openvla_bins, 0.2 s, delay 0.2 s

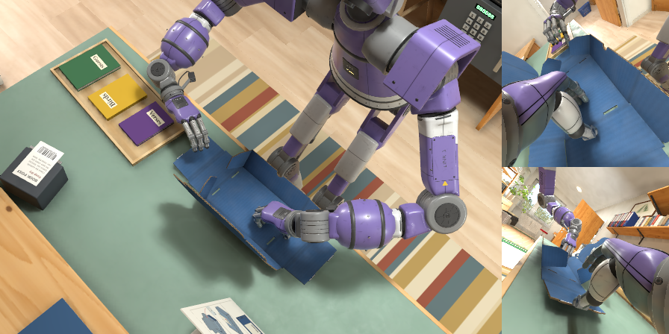R -140 -67 1611, 28 90 33, 40 21 -89, 59, tips 12 7 124, 21 80 125, 4 80 125, -13 80 122. L 66 157 1549, -8 50 87, 72 62 -29, 53, tips 15 -12 124, 21 -79 125, 4 -82 125, -13 -80 121. Base. Camera 2167, 7 -49 -87

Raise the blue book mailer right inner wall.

135 130 119 135 122 127 120 129 130 128 128 128 128 128 128 128 128 128 128 128 128 128 128 128 128 135 128 128 128 128 127 129 128 128 128 128 128 128 128 128 128
